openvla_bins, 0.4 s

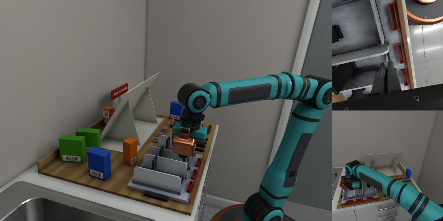R 74 168 860, -6 93 36, 95 16 -26, 3. Base. Camera 554, 6 -93 -36

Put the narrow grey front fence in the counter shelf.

128 131 129 128 128 128 0 128 128 128
